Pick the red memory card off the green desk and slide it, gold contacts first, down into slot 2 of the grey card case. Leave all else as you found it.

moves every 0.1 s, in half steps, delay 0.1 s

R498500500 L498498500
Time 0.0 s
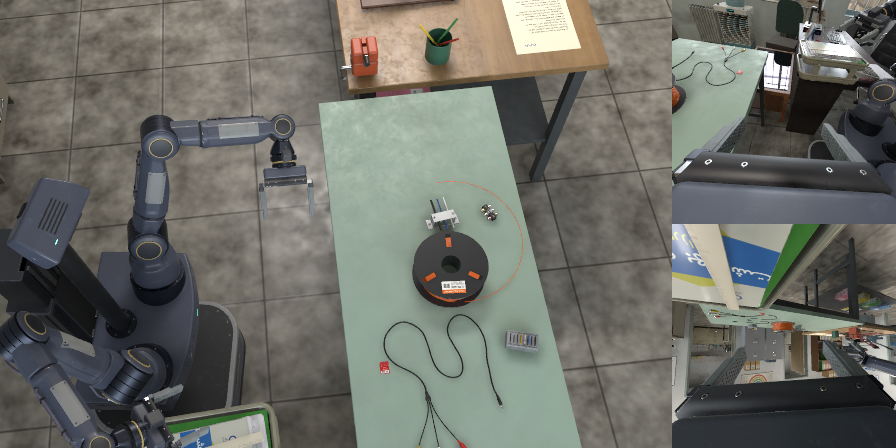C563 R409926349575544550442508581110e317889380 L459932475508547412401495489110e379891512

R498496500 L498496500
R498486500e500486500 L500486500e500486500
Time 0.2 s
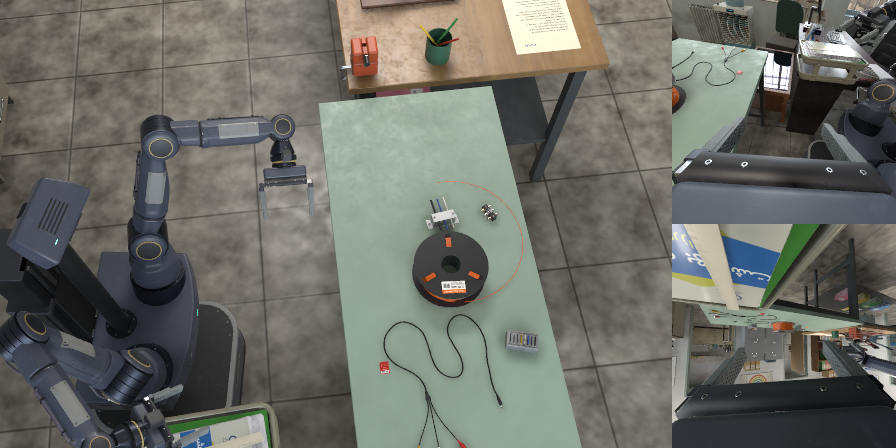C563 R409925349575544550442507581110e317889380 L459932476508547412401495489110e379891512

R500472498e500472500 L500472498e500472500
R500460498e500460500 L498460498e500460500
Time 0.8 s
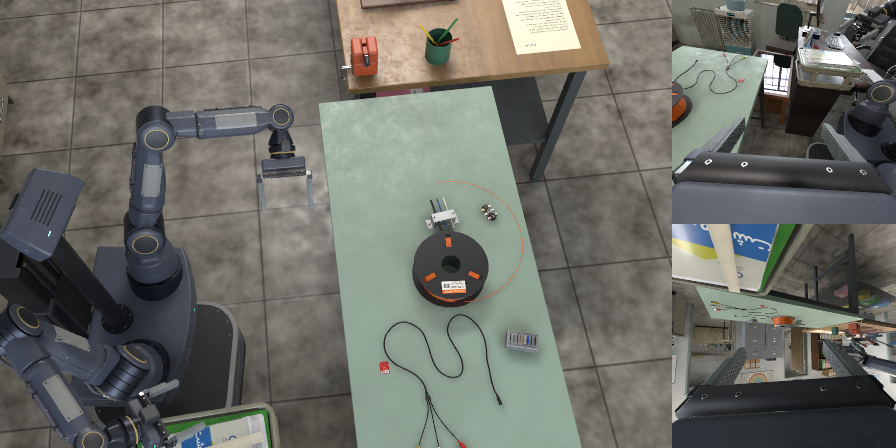C563 R409911349575544550442507581110e316877380 L459917476508547412401495489110e379879512

R498460500e500458500 L500460500e500458500
R500460500e500458500 L498460498e500458502
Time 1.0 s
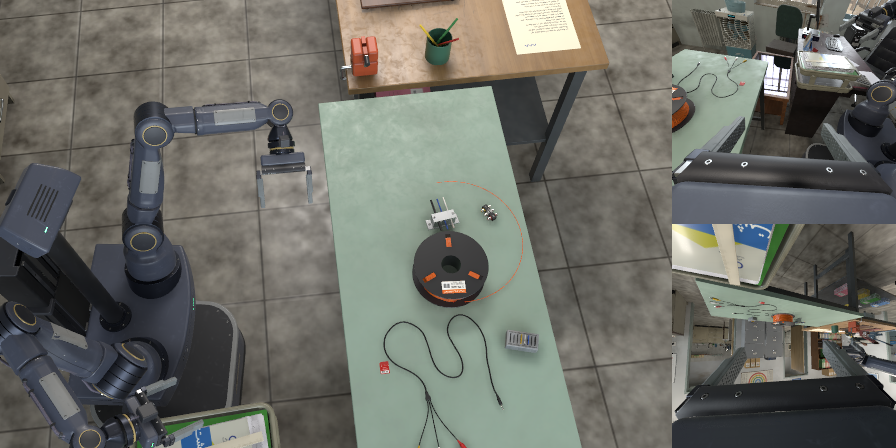C563 R409908349575544550442508581110e316873380 L459914476508547412401495489110e379874512

R500460498e500458500 L498458498e500458500
R498458498e500458500 L498456500e500458500
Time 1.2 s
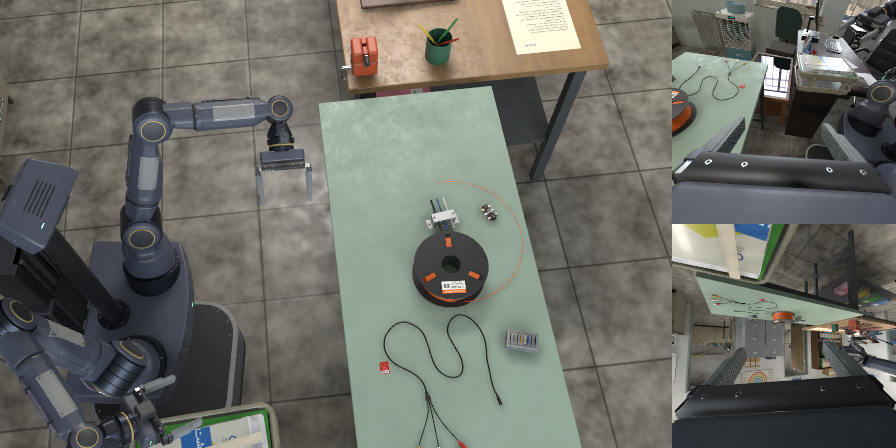C563 R409904349575544550442508581110e316869380 L459910475508547412401495489110e379870512

R498456500e500458500 L498456500e500458500
R498456500e500458500 L498456500e500458500
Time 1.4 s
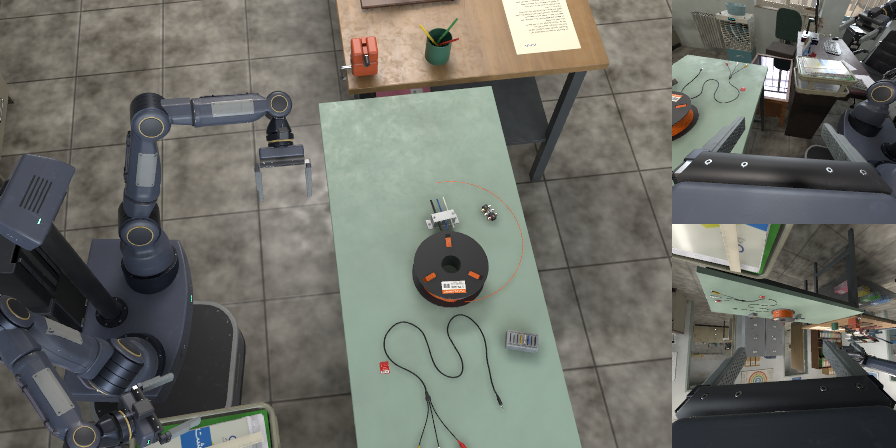C563 R409899349575544550442507581110e316864380 L459905475508547412401495489110e379865512

R498458500e500458500 L500458498e500458500
R498458498e500456500 L500458498e500458500
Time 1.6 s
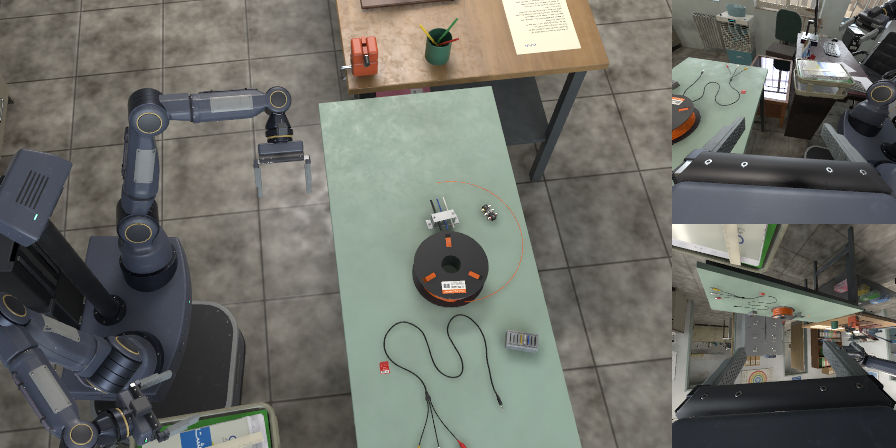C563 R409895349575544550442507581110e316860380 L459901475508547412401495489110e379861512

R498462498e500456500 L498462500e500458500
R498470500e502456498 L498468500e502458502
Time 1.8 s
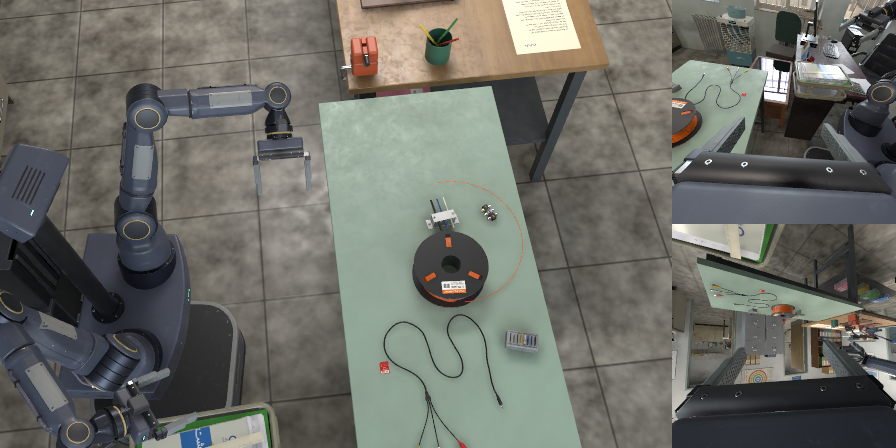C563 R409890349575544550442508581110e316855380 L459896475508547412401495489110e379856512

R500484500e502472498 L498482500e502474502
hold
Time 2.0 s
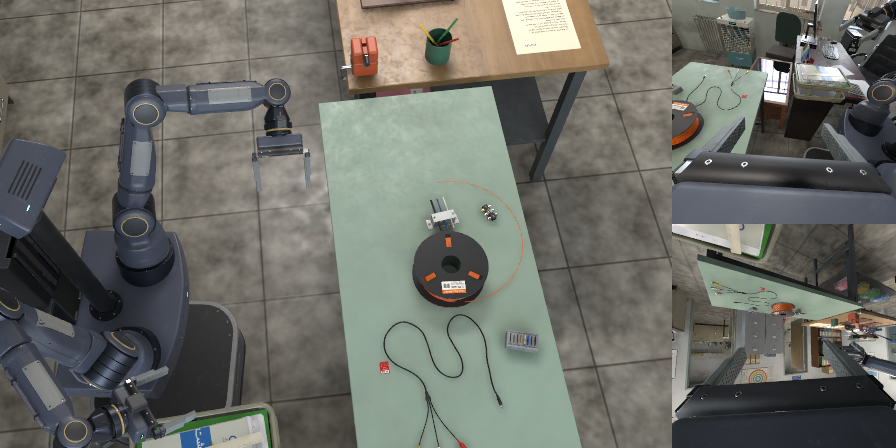C563 R409889349575544550442507581110e317851380 L459895475508547412401495489110e379853512

hold
hold
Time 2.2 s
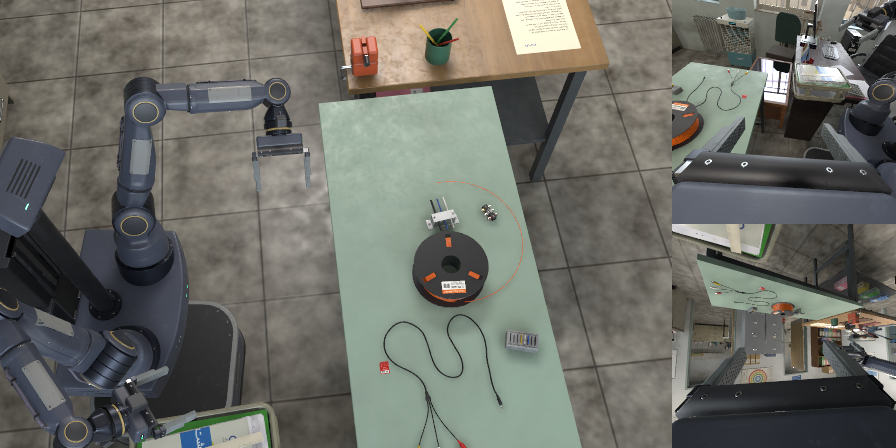C563 R409889349575544550442507581110e317852380 L459895476508547412401495489110e379853512

hold
hold
B503500503
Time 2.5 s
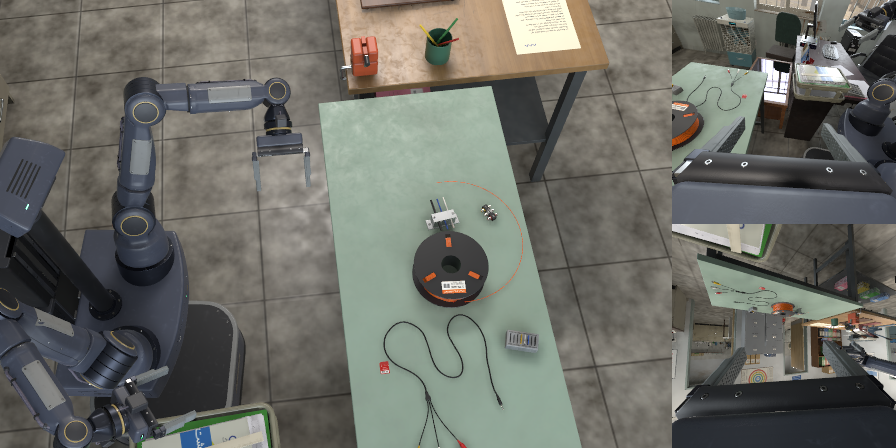C563 R409888349575544550442508581110e317852380 L459895476508547412401495489110e379853512

B510500510
R500498500 B521500521
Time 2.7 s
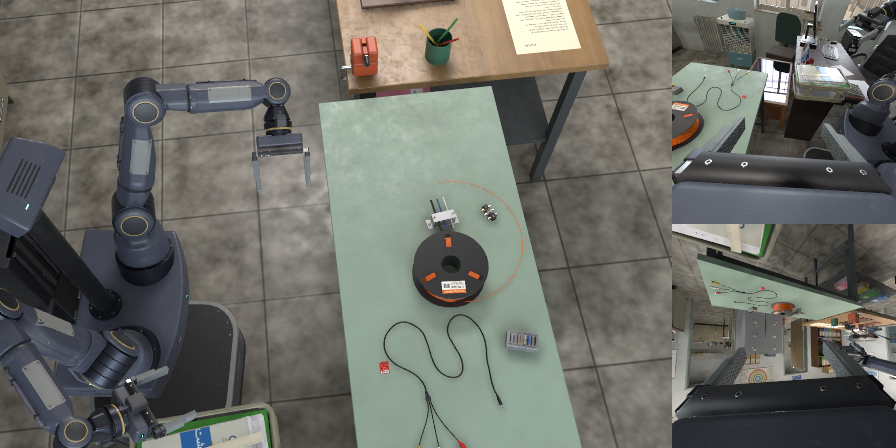C563 R411888350574544551441508580110e319852380 L460895477509547412401496488110e380853512

B533501532
B544502542
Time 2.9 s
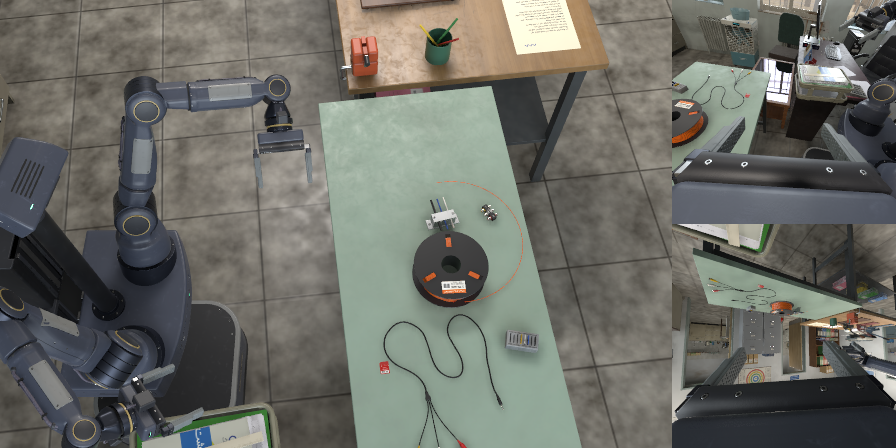C563 R418888352573544553438508578110e327852379 L462894480512547412401496485110e382853514

B553502550
B559503557
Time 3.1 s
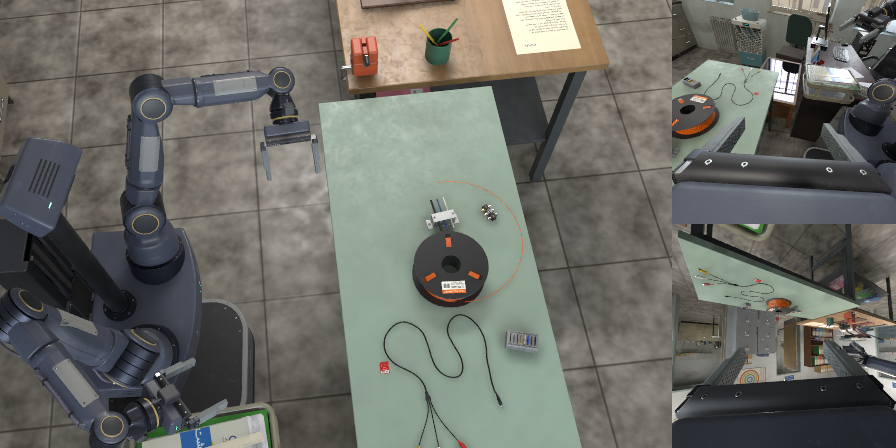C563 R433888357569544557433508574110e342852378 L469895488517547413403496478110e387853517

B564504563
B568504567
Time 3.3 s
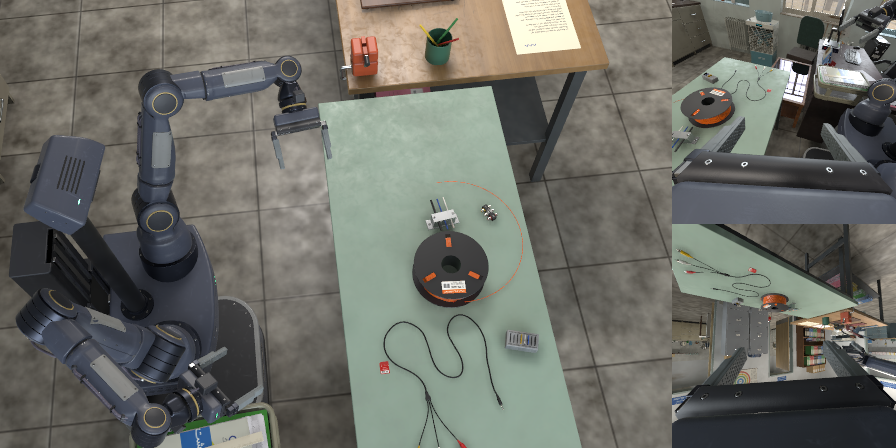C563 R456888368562544565426508566110e360852379 L478895502527547416406495468110e392853521

B569504567
B566504565
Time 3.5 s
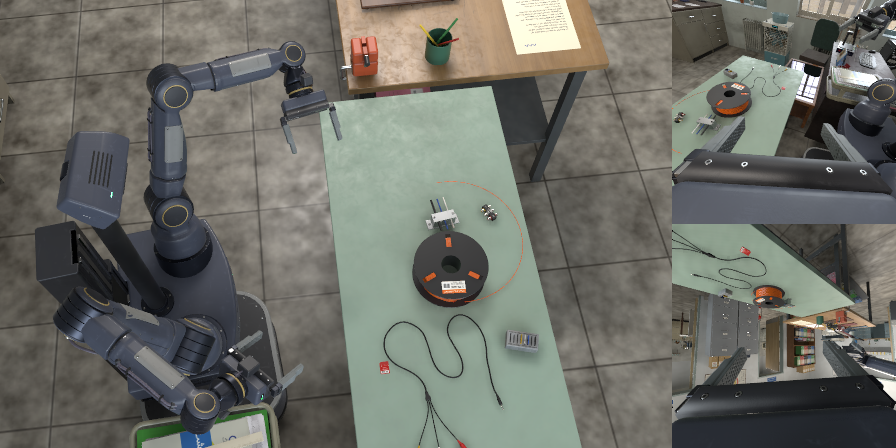C563 R472888377557544569421507561110e379852381 L484895513533547418408495461110e398853526

B565504564
B558503557
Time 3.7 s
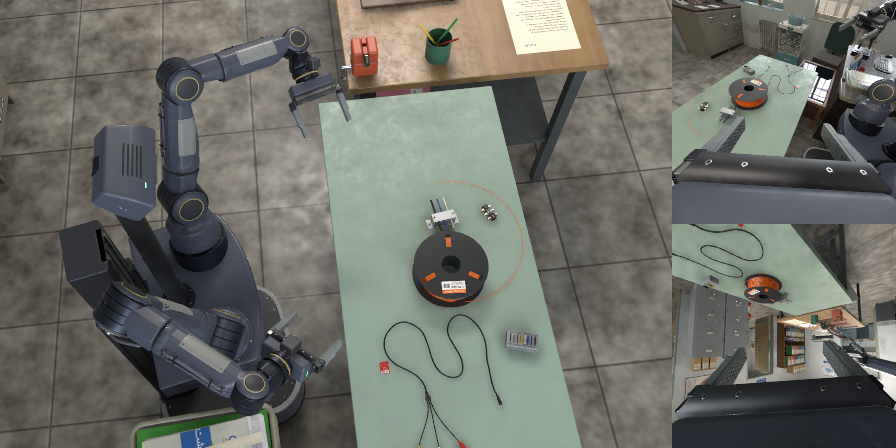C563 R491888390550544574415507553110e397852385 L489895526540547421412495452110e402853531

B552502551
B542502540
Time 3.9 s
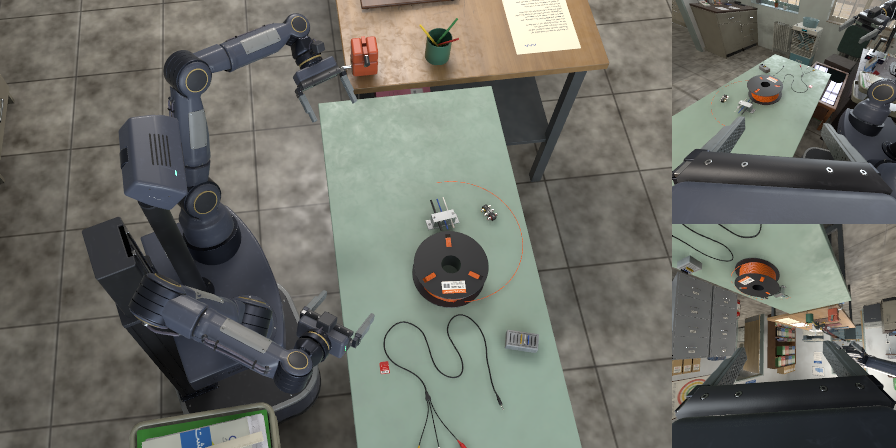C563 R506888403544544578411507546110e411852390 L493895539547547425417495445110e405853535

B532501531
B521501521
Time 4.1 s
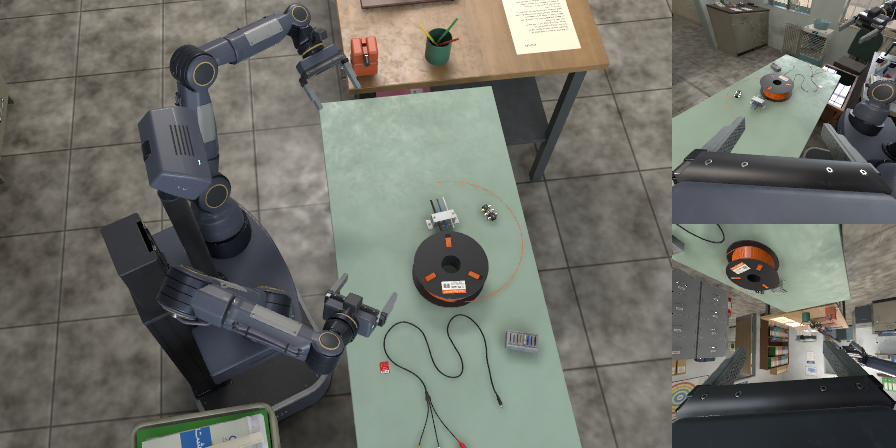C563 R515888412540544580409507541110e420852393 L494895547551547428420495441110e407853538

B510500510
hold
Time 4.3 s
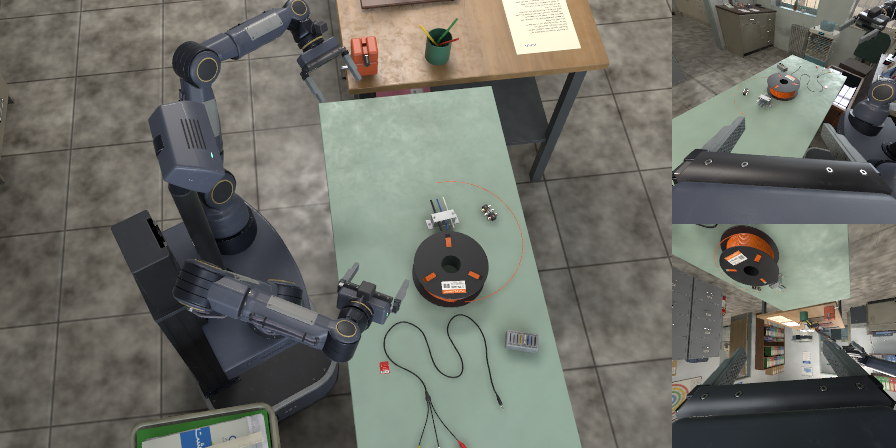C563 R519888417537544581408507538110e424852395 L495895551553547429421495438110e407853540

hold
L501500498
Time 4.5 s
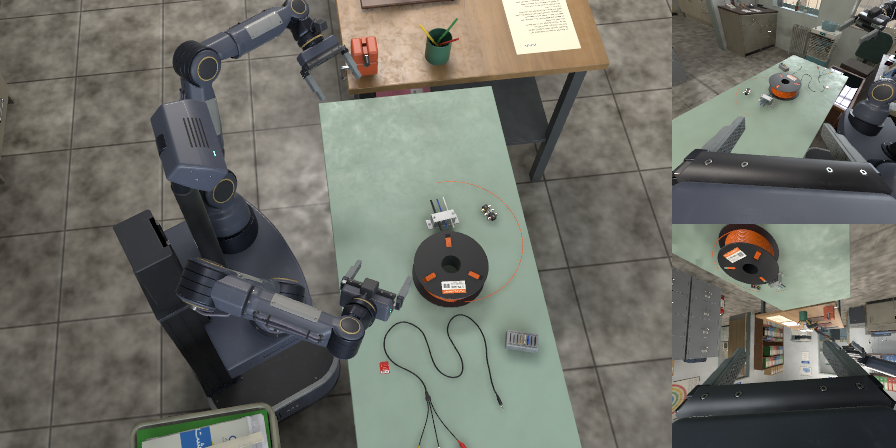C563 R518888416538544581408508538110e424852395 L495895550553547429421495438110e408853540

hold
hold
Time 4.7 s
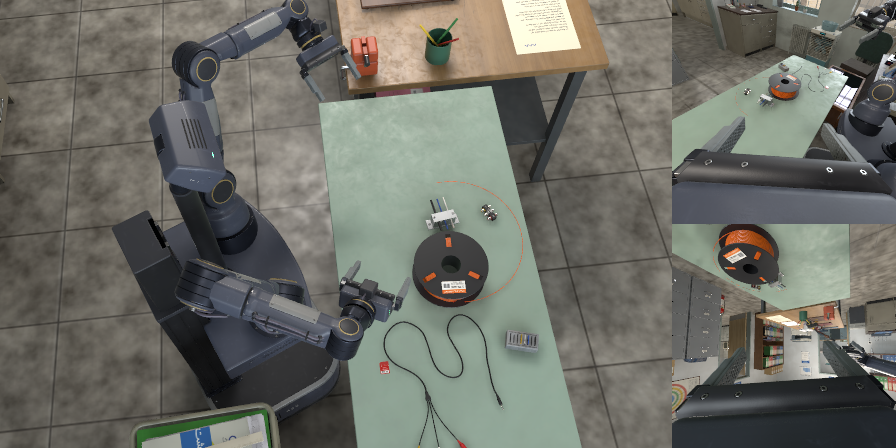C563 R519888417537544581408508538110e424852395 L495895551553547429421495438110e408853540

hold
R499514489497496501460
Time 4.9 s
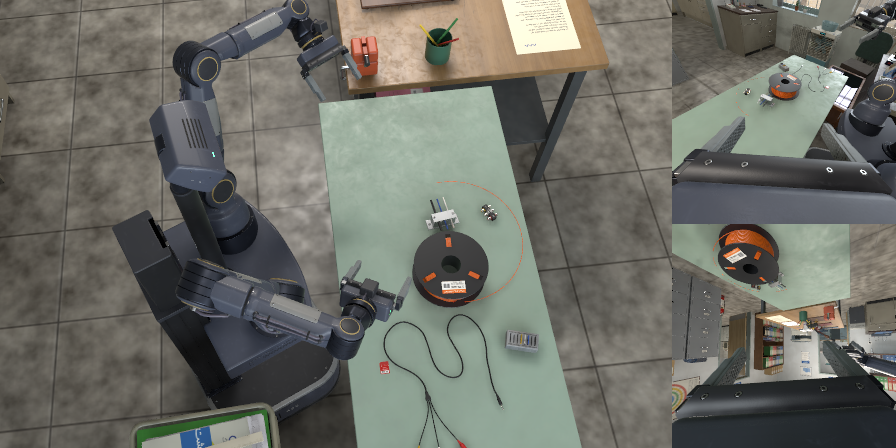C563 R519888417537544581408507538110e424852395 L495895551553547429421495438110e408853540

R501532479493492502460
R503558467486486504460
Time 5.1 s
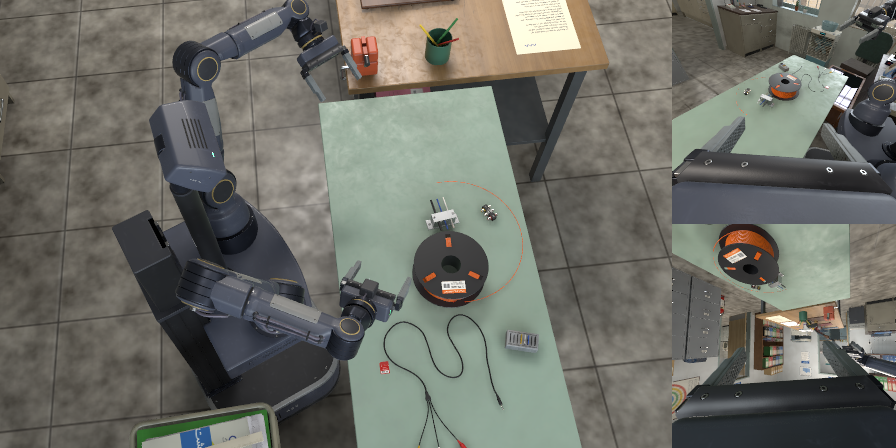C563 R519890415536546581407508537110e426851393 L495895551553547429421495438110e408853540

R502578456484484505460
R502592450481482506460
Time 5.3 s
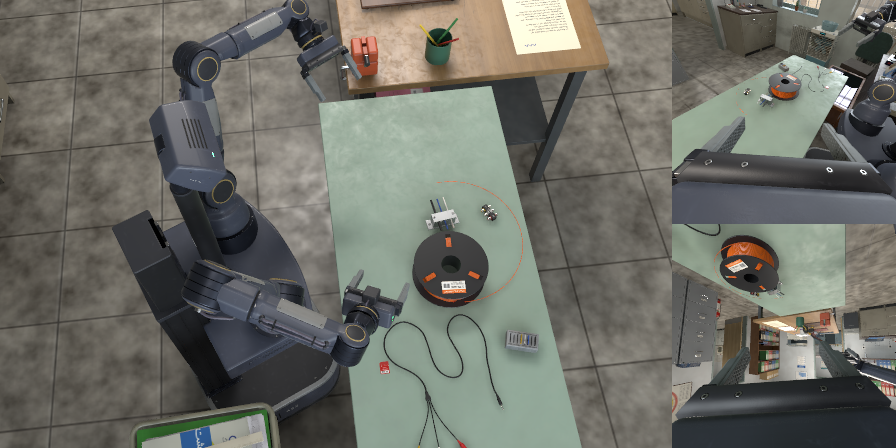C563 R519897412531550581405508531084e432849392 L495895551553547429421495438110e408853540

R503596448481480506460
R504596451482480504466
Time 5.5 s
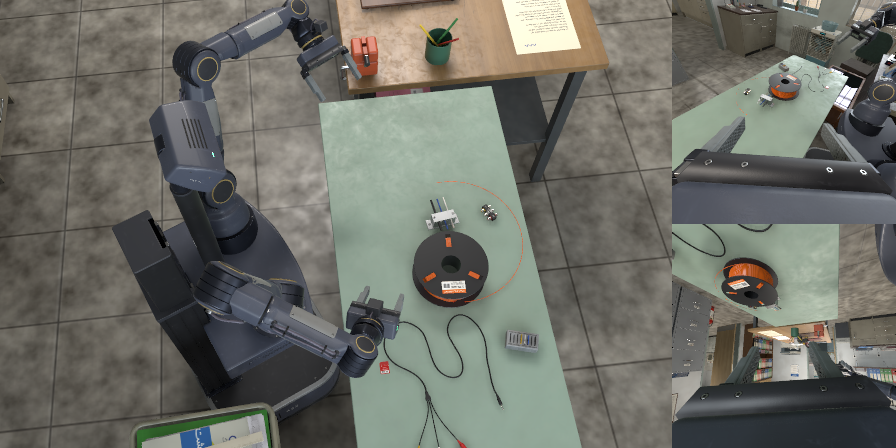C563 R520910405522558579403508522059e441848390 L495895550553547429421495438110e408853540

R503596453482482504500
R501598454481482506500
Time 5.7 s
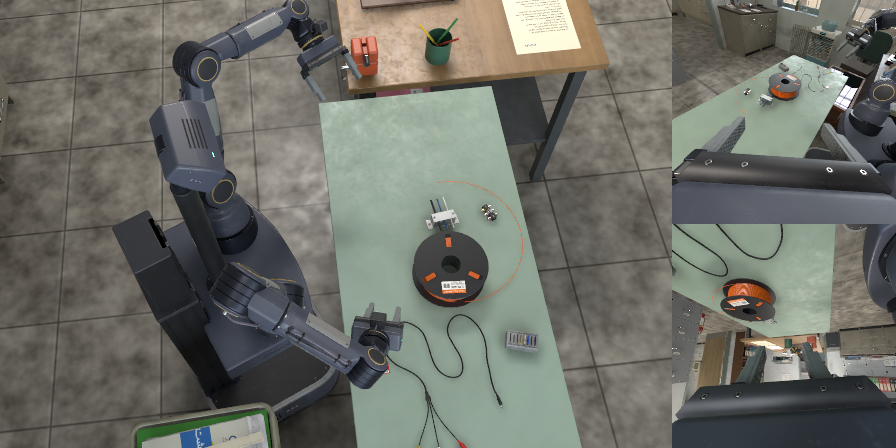C563 R520917401518561577402508516037e450847389 L495895550553547429421495438110e408853540

R501598454481482506500
R502600456479482506500
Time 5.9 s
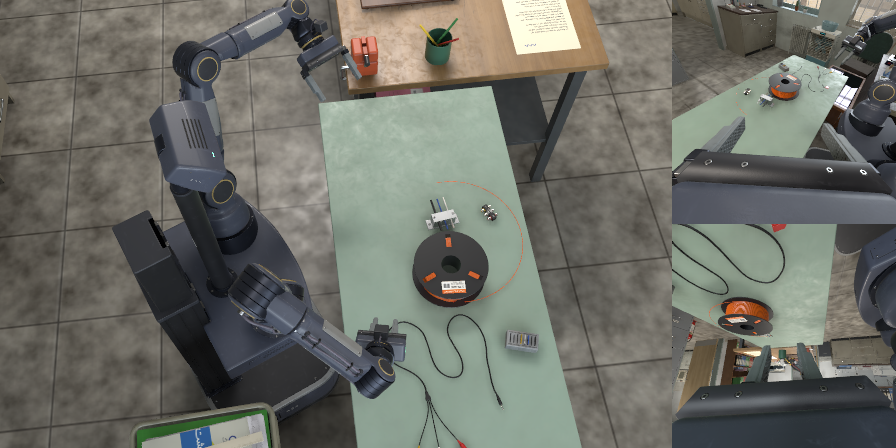C563 R520928397511567574401506509036e460847388 L495895550553547429421495438110e408853540

R502602456477480505500
R501598460477478505500
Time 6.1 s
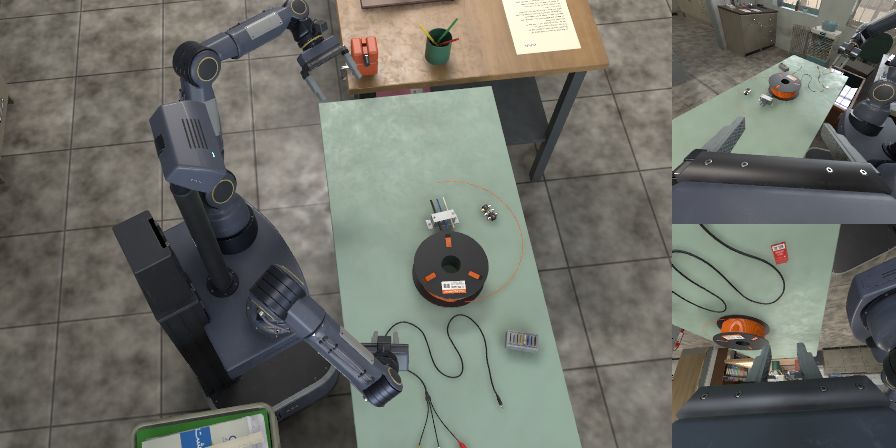C563 R521941391503573568400504500036e471848387 L495895550553547429421495438110e408853540

R500594464479478506500
R499580472484484505500
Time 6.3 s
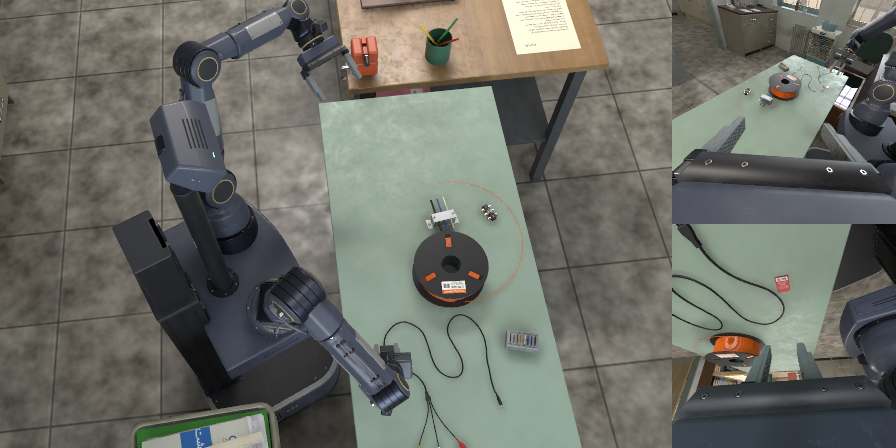C563 R521949388498577563400502493036e481851387 L495895550553547429421495438110e408853540

R500560481490494503500
R499540489496498501500
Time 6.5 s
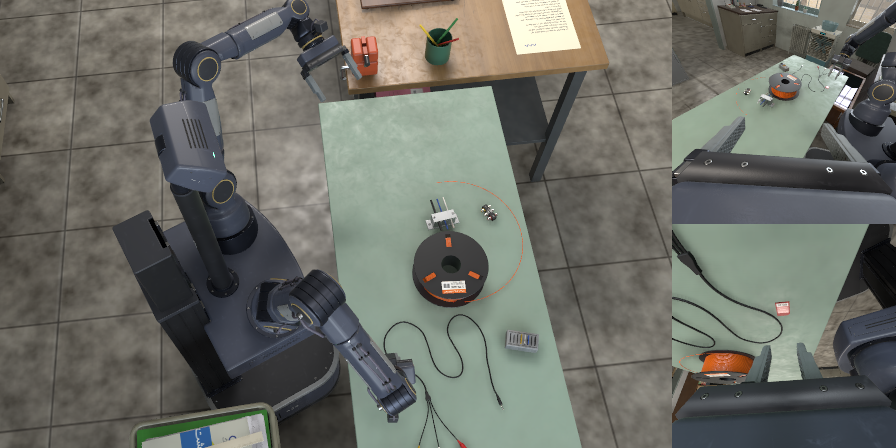C563 R521957385493580560401500488036e487853386 L495895550553547429421495438110e408853540

R499524496
R499514497
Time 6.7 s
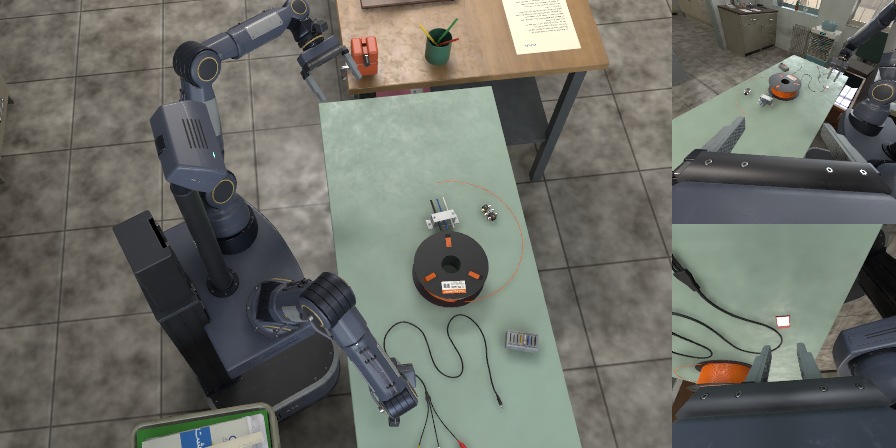C563 R521961384493581559401500488036e489855386 L495895550553547429421495438110e408853540

R498508499
hold
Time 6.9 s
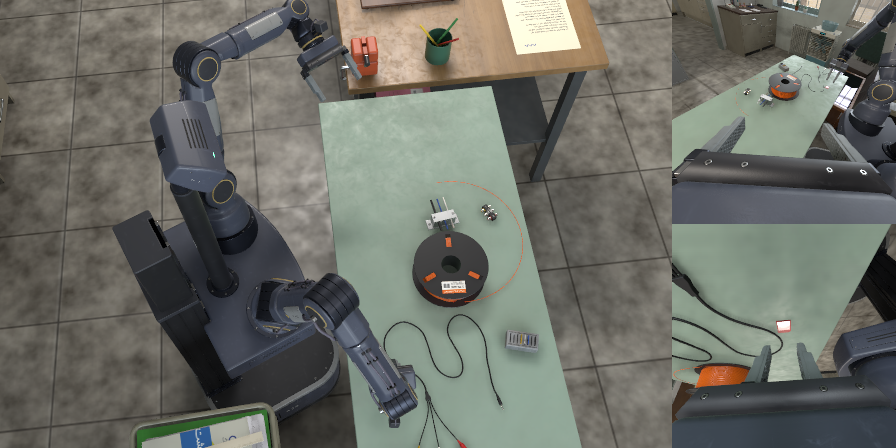C563 R521962384493581559401500488036e490855386 L495895550553547429421495438110e408853540

hold
hold
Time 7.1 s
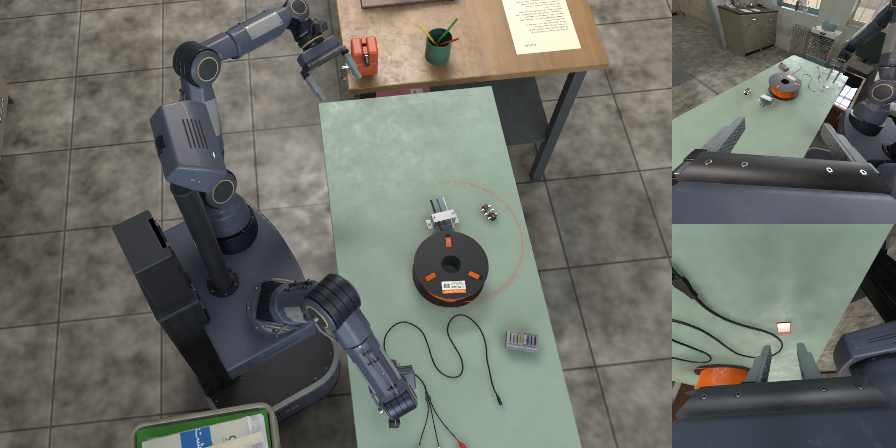C563 R521962384493581559401500488036e490855386 L495895550553547429421495438110e408853540

hold
hold
R496498499
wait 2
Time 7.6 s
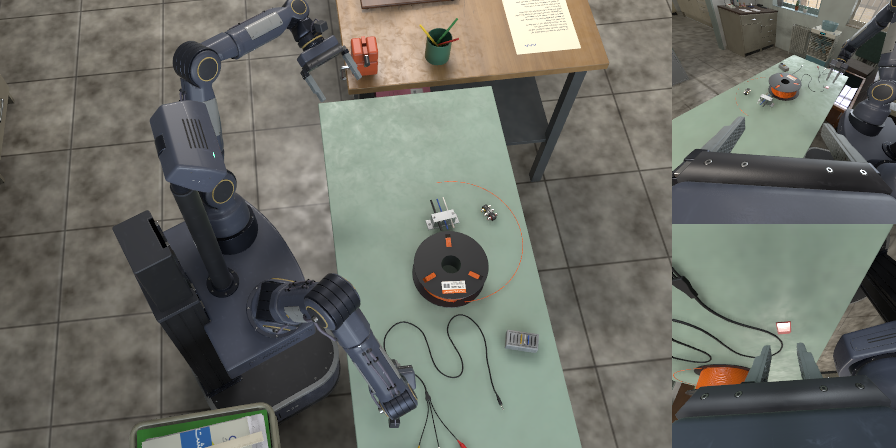C563 R521962384493581559401500488036e490855386 L495895550553547429421495438110e408853540

hold
R498508499
R496520501500502500500
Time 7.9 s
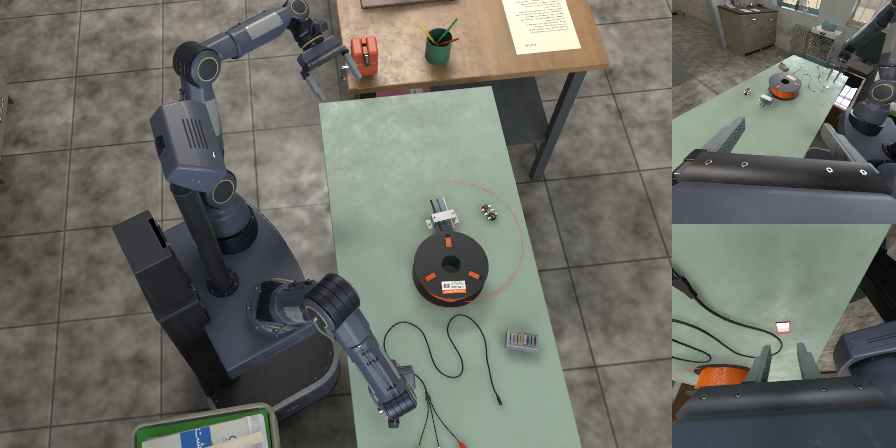C563 R521962384493581559401500488036e490855386 L495895550553547429421495438110e408853540

R496532501
R496536499
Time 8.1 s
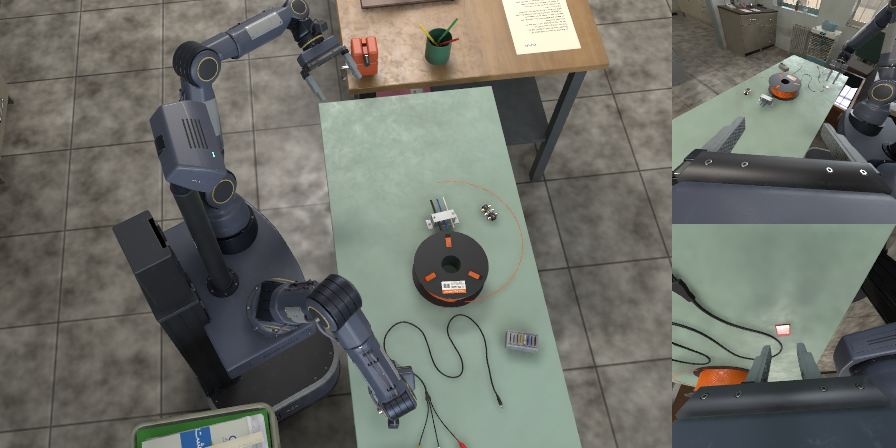C563 R521965384493581559401500489036e493857385 L495895550553547429421495438110e408853540

R496532499
R498522499
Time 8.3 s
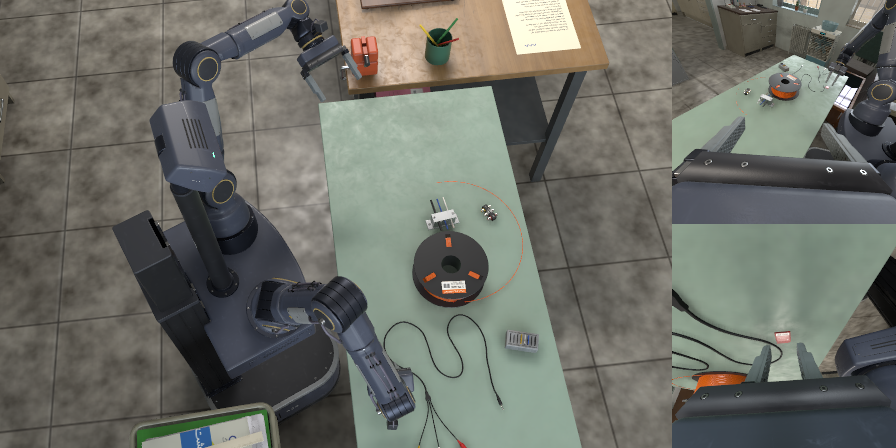C563 R521969384493581559401500489036e496858384 L495895550553547429421495438110e408853540

R498512499
R498508499
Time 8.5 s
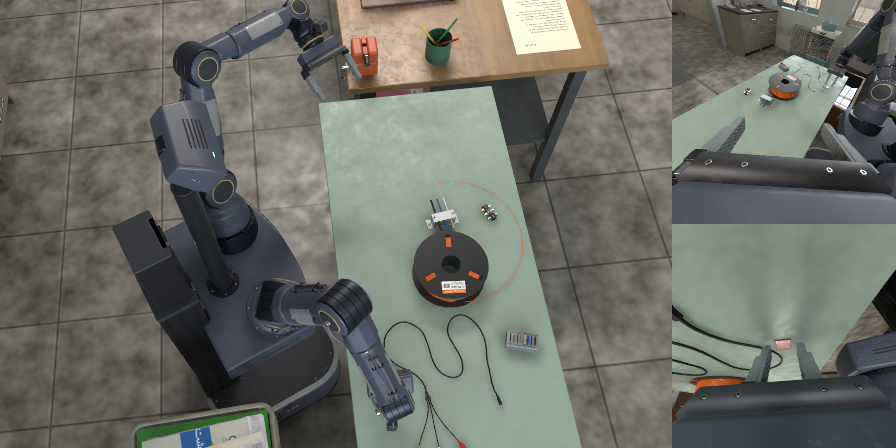C563 R520971384493581559401500489036e497859384 L495895550553547429421495438110e408853540

hold
hold
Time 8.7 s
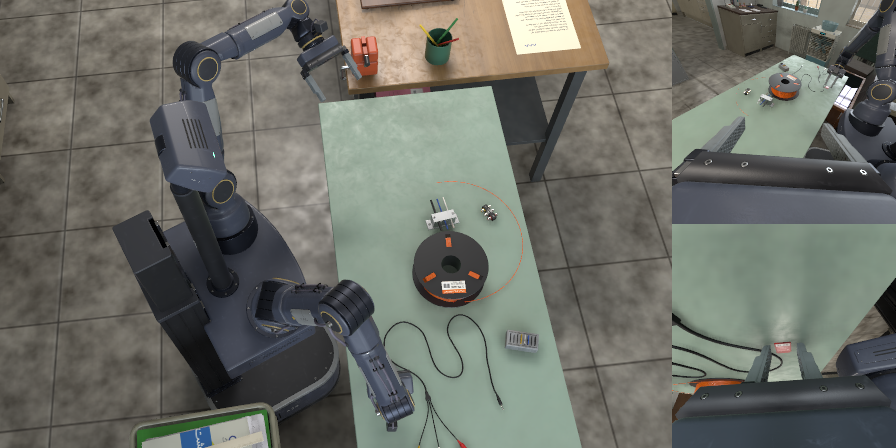C563 R520972384493581559401500489036e497860384 L495895550553547429421495438110e408853540

R498500499500500500483
hold
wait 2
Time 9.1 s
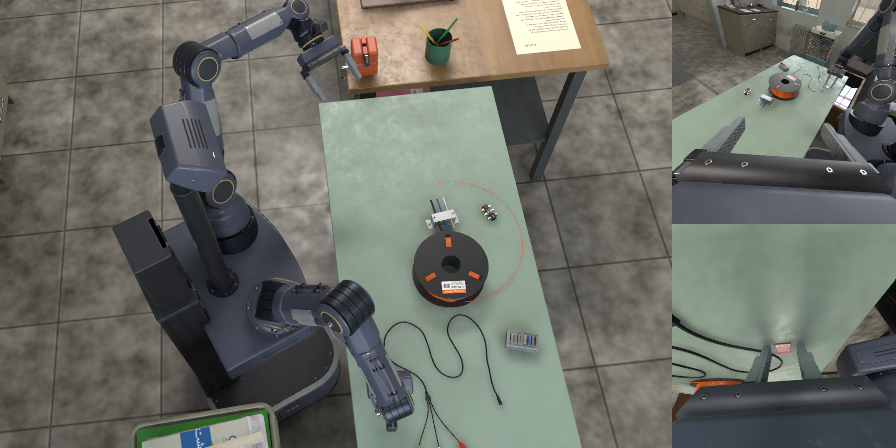C563 R521972384493581559401500489029e497860384 L495895550553547429421495438110e408853540

hold
hold
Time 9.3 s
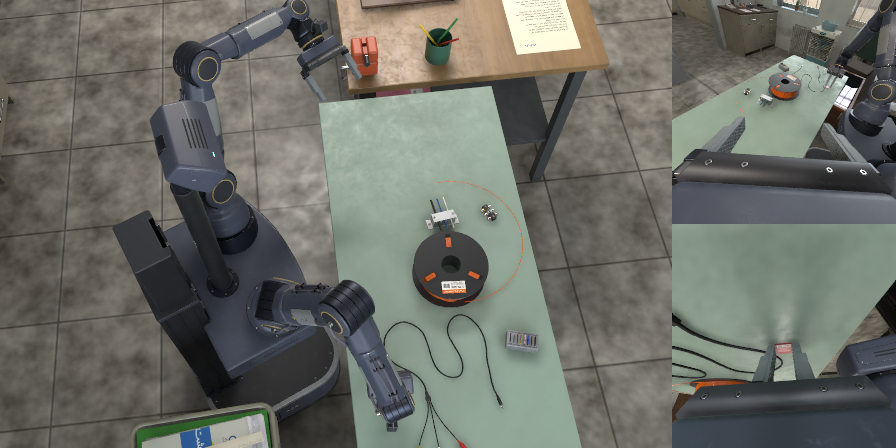C563 R521972384493581559401500489023e497860384 L495895550553547429421495438110e408853540

hold
R498500499500500500495
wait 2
R504488501497500497507
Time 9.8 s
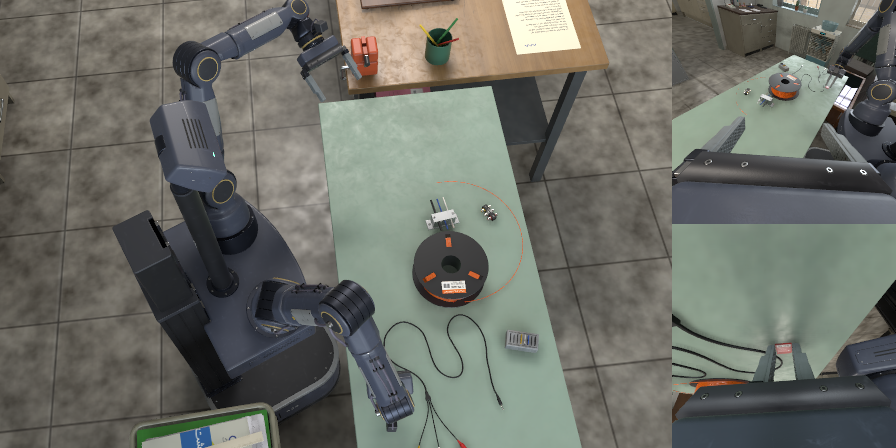C563 R520972384493581559401500489023e497860384 L495895550553547429421495438110e408853540

R509474503494496494500
R517464506487490487500
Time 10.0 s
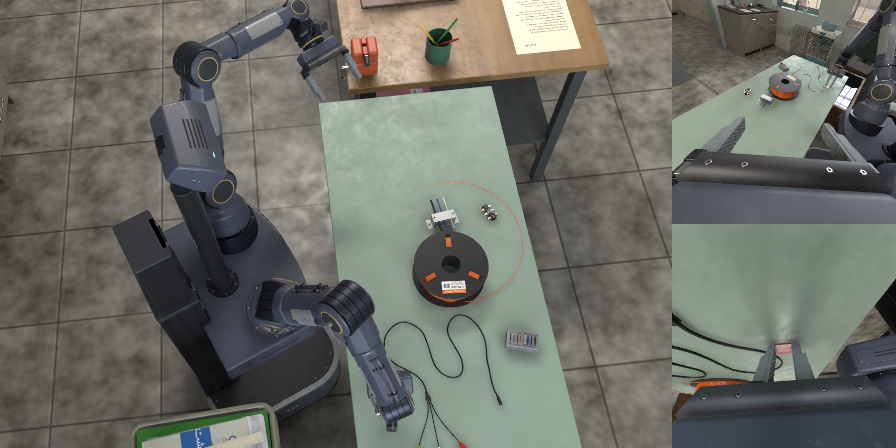C563 R522970384495582557401502488023e495858385 L495895550553547429421495438110e408853540

R525460506482484483500
R535458508477482480500
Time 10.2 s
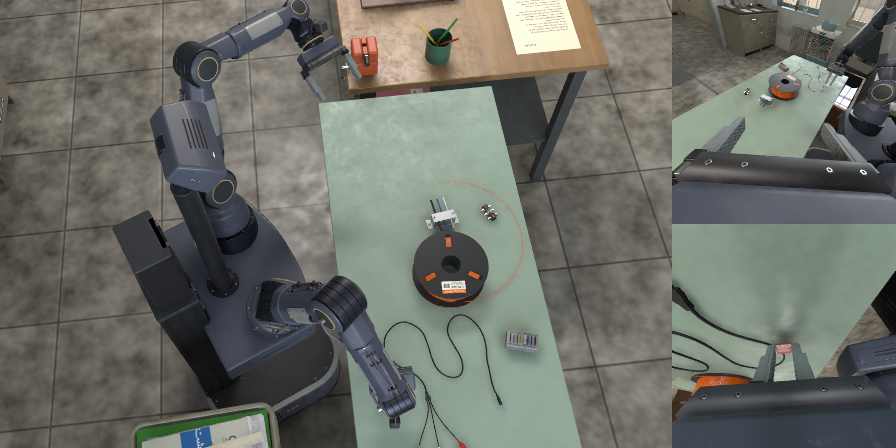C563 R523967385496585553401505484023e489854387 L495895550553547429421495438110e408853540

R544460508476480477500
R553464512476480477500
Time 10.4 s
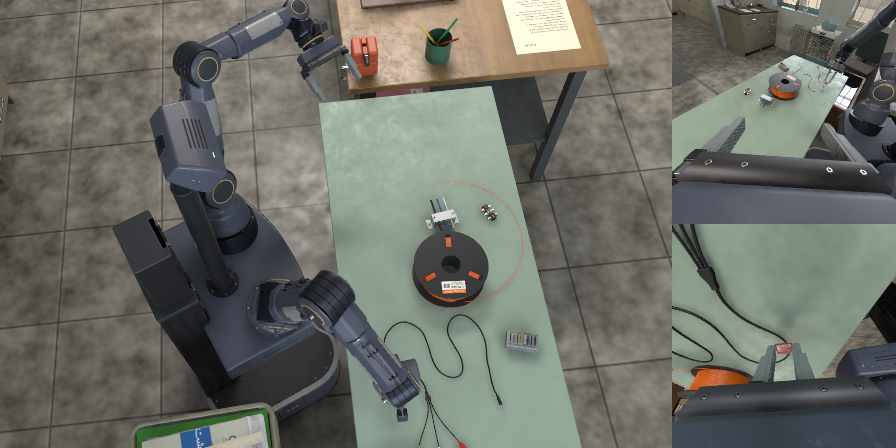C563 R527962386499589546403511477023e483851388 L495895550553547429421495438110e408853540

R559468512476480477500
R567470514476480477500
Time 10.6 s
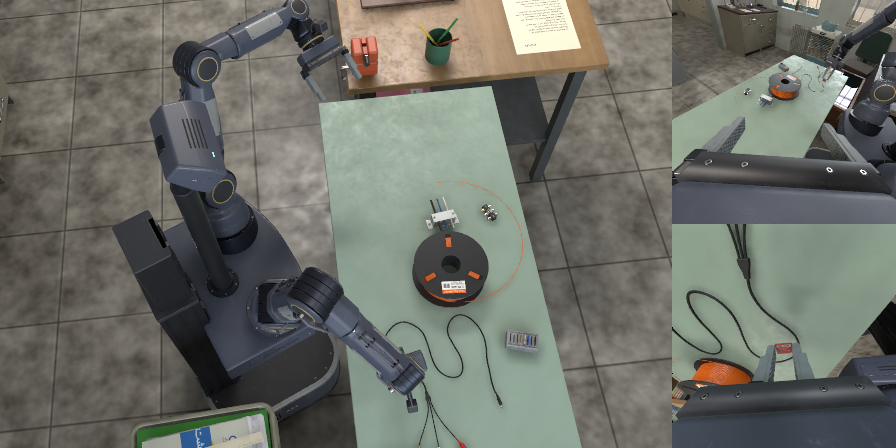C563 R533959387503593538407516468023e479850388 L495895550553547429421495438110e408853540

R570472513476480477500
R571476514476480477500
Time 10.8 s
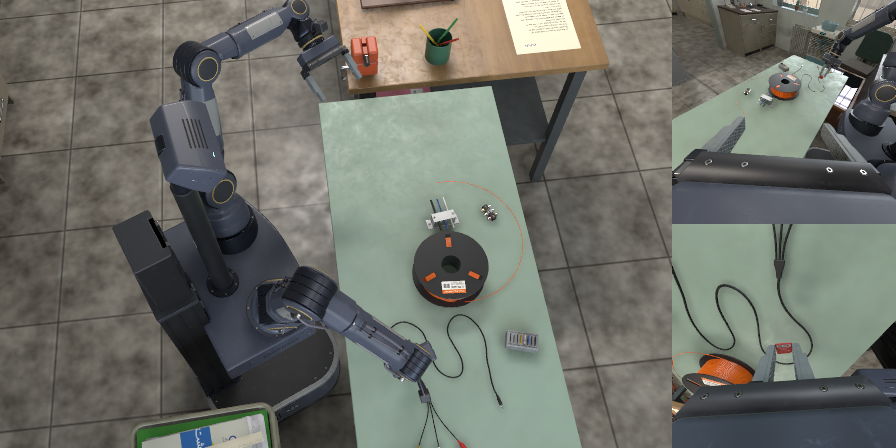C563 R543955389510596528412521458023e478850389 L495895550553547429421495438110e408853540

R576478513477482475500
R579482516476480477500
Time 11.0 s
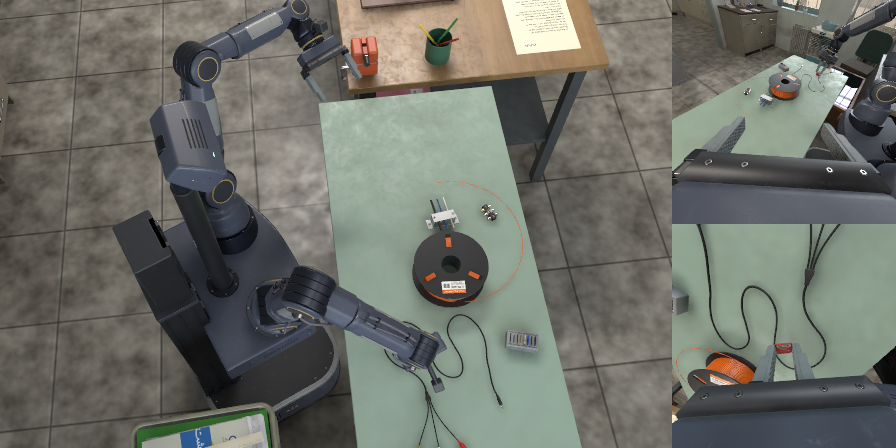C563 R549954390514596522416524452023e479850389 L495895550553547429421495438110e408853540

R579484516476480477500
R580488514476480477500
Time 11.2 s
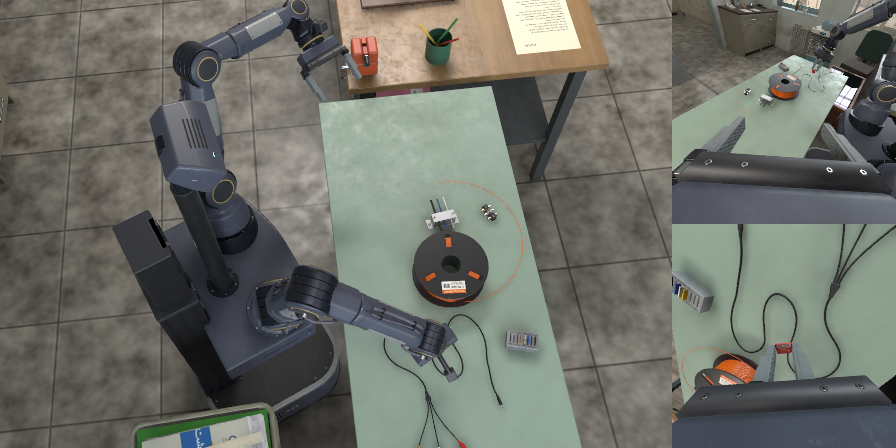C563 R557952392521597515422526443023e482850391 L495895550553547429421495438110e408853540

R580490514476482477500
R582490515476480477500
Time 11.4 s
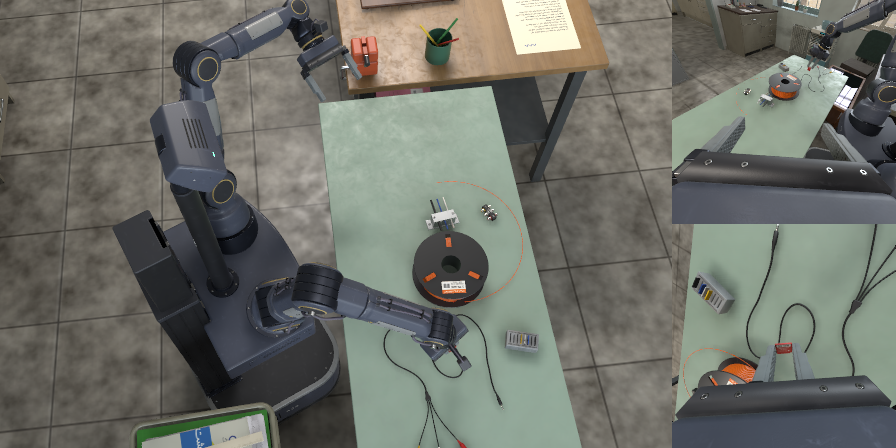C563 R566951393528596508428527436023e486851393 L495895550553547429421495438110e408853540

R576492513478480478500
R574496512479480476500
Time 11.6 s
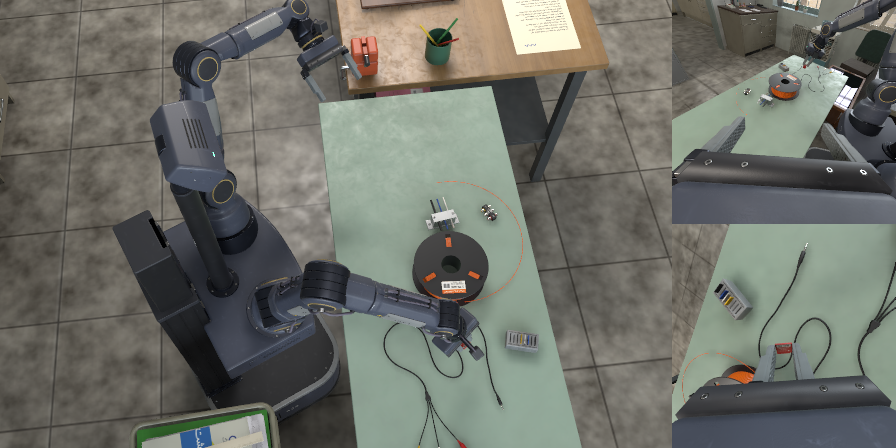C563 R574950395535594503435526429023e489852395 L495895550553547429421495438110e408853540

R574498512477480475500
R572500512476482477500
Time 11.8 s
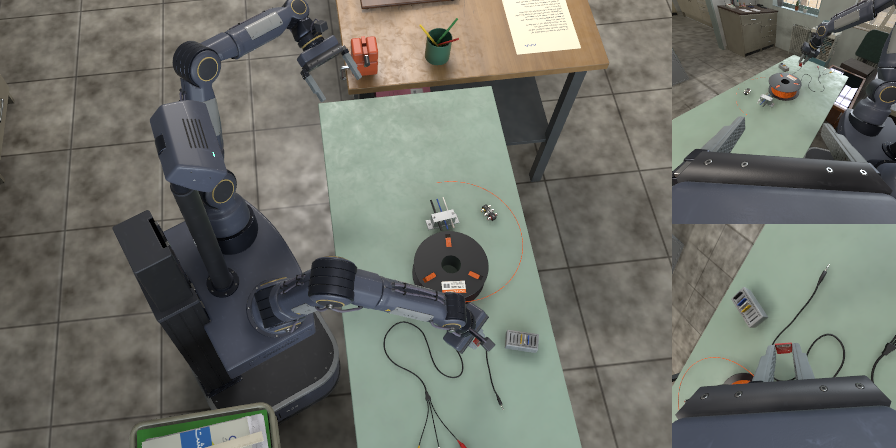C563 R582950396543590498443525422023e493853398 L495895550553547429421495438110e408853540

R568502510476482477500
R565504507474480476500
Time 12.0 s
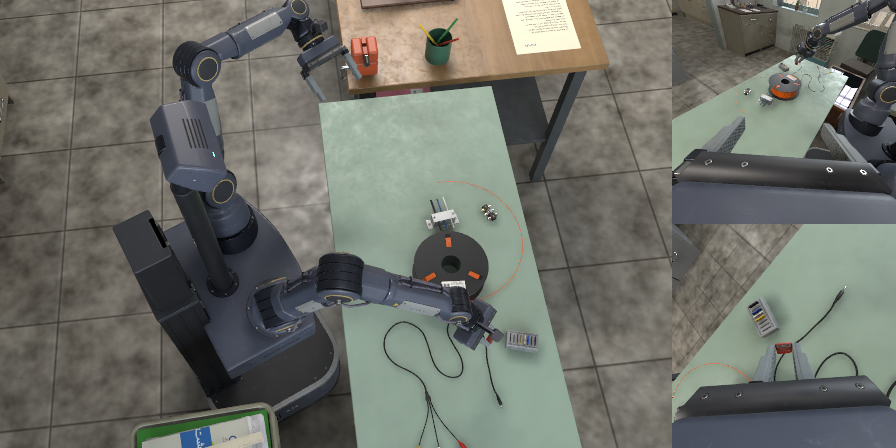C563 R592950398552585493452522415023e497855401 L495895550553547429421495438110e408853540

R559504507476480477500
R554506508476480477500
